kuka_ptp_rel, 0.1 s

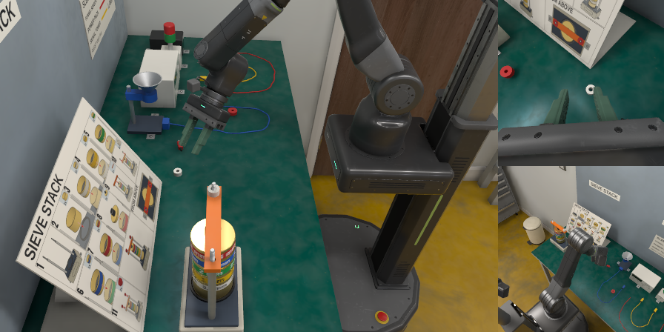R joints 2 43 96 67 32 74, 567 67 893, 42 48 -77, 75 -67 0, 37. Torso joints 476. Base. Camera 485 902 1602, -7 -73 -68, -100 3 6

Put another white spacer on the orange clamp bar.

PTP_REL {A1 0.54, A2 1.66, A3 -0.68, A4 1.32, A5 -0.29, A6 -1.94}
